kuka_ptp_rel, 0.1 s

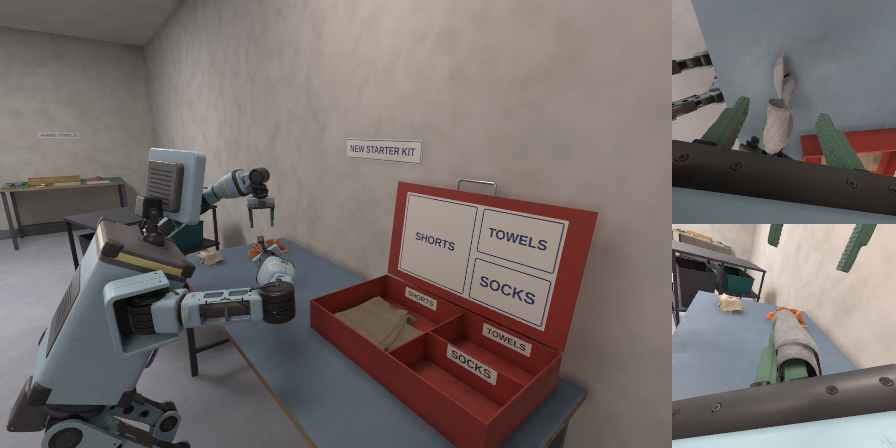R joints 122 34 -93 107 119 1 121, 541 72 1089, 29 96 -3, 82 -24 51, 4. L joints 151 18 -92 61 113 -110 -61, 564 134 1178, 0 -1 -100, 95 -31 1, 75. Torso joints 368. Base. Camera -8 -1190 1561, 57 78 -26, 81 -59 1

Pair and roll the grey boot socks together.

R: PTP_REL {A1 -0.49, A2 0.05, A3 0.90, A4 -0.23, A5 -5.87, A6 -1.22, A7 -5.70}
R: GRIP(0.3)
L: PTP_REL {A1 -0.01, A2 -0.06, A3 -0.01, A4 -0.09, A5 -0.01, A6 -0.01, A7 -0.03}
